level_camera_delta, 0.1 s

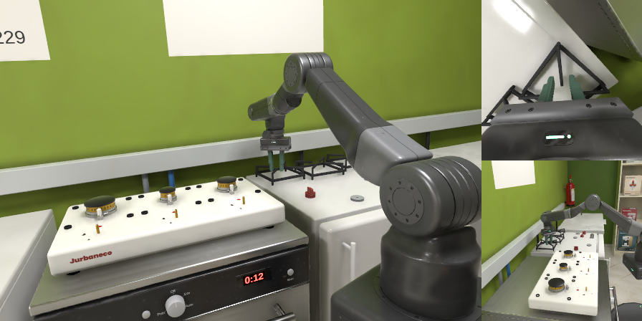R 120 313 1188, 0 100 0, -92 0 38, 29. Base. Camera 1215, -1 23 97, 100 7 0

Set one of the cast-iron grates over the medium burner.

R500500500500500500471 B500500500
